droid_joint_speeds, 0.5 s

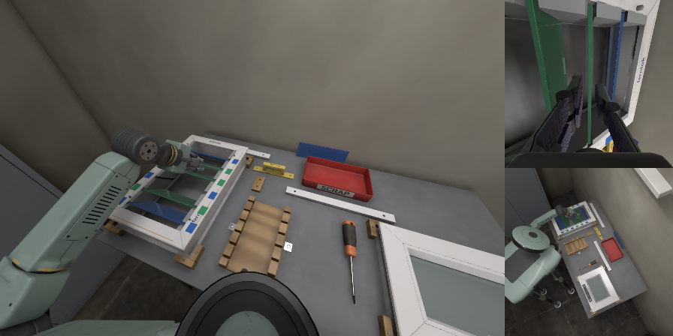R joints -93 82 70 123 89 71 85, 694 160 81, 59 -26 -76, 70 -31 64, 17. Torso joints 576. Base. Head -4 44. Camera 238 -6 489, 72 -5 -70, -7 -100 0

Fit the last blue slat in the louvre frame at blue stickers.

[-0.09, 0.15, -0.25, 0.07, -0.27, 0.15, -0.06, 0.64, 0.000, 0.000, 0.000, 0.000, 0.00, 0.00]
